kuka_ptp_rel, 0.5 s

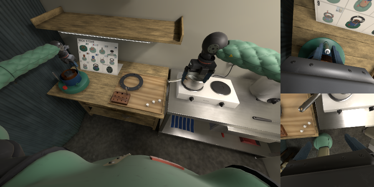R joints 71 61 -71 130 -95 98 -113, 587 -258 1124, 0 0 -100, 0 -100 0, 110. L joints 59 64 -66 75 78 -67 1, 862 672 945, 26 -4 -97, -14 -99 0, 28. Torso joints 805. Base. Camera 138 9 1556, 60 5 -80, 9 -100 0

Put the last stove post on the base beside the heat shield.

R: PTP_REL {A1 -0.03, A2 -0.05, A3 -0.04, A4 -0.11, A5 -0.04, A6 -0.02, A7 -0.06}
L: PTP_REL {A1 1.00, A2 6.73, A3 -0.35, A4 12.89, A5 0.67, A6 -4.33, A7 7.01}
SET_base({forward 0.0, left 0.0, turn_left -0.01})
